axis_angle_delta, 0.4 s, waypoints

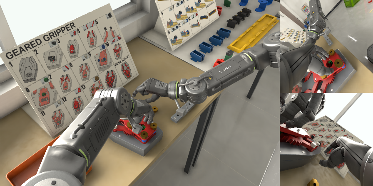R 551 -170 50, 58 24 -78, 72 28 63, 16, tips 12 20 105, 12 59 106, 5 36 62, -8 33 55, -18 33 50. L 463 -66 76, 0 0 -100, 10 99 0, 35, tips 12 -16 105, 20 -64 106, 5 -64 106, -8 -33 55, -18 -33 50. Base. Camera 199 316 701, 40 -56 -72, -80 -59 1

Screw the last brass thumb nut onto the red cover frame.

right position: 0.0 0.0 0.0; gripper: 1.5; thumb: 0.0 0.0 0.0; index: 0.0 0.0 0.0; middle: -0.1 0.0 0.0; ring: 0.0 0.0 0.0; little: 0.0 0.0 -0.1
left position: 0.1 0.0 0.5; rotation: 0.85 -0.49 -0.20 0.2; gripper: 3.6; thumb: 0.1 0.1 0.0; index: 0.0 0.1 0.0; middle: 0.0 0.0 0.0; ring: 0.0 0.0 0.0; little: 0.0 0.0 0.0
base: 0.0 0.0 0.0
